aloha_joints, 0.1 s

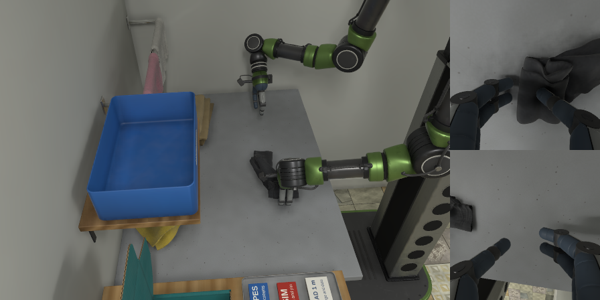R joints 29 6 83 44 -115 66, 438 -316 97, -2 17 -98, 9 -98 -17, 39, tips 0 -29 145, 12 28 146, -12 28 146. L joints -10 -6 83 50 -77 85, 401 61 23, 0 -15 -99, -5 -99 15, 32, tips 0 25 145, 12 -24 147, -12 -25 147. Torso joints 717. Base. Camera 599 876 1001, -1 -73 -68, -100 4 -3
[-0.173, -0.096, 1.457, 0.868, -1.338, 1.486, 0.26, 0.000, 0.025, 0.145, 0.012, -0.024, 0.147, -0.012, -0.025, 0.147, 0.506, 0.105, 1.447, 0.772, -1.999, 1.146, 0.31, 0.000, -0.029, 0.145, 0.012, 0.028, 0.146, -0.012, 0.028, 0.146, 0.717, 0.000, 0.000, 0.000]

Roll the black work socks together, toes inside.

[-0.170, -0.090, 1.431, 0.885, -1.330, 1.466, 0.21, 0.000, 0.022, 0.145, 0.012, -0.021, 0.146, -0.012, -0.021, 0.146, 0.505, 0.106, 1.445, 0.772, -1.999, 1.146, 0.31, 0.000, -0.029, 0.145, 0.012, 0.028, 0.146, -0.012, 0.028, 0.146, 0.717, 0.000, 0.000, 0.000]
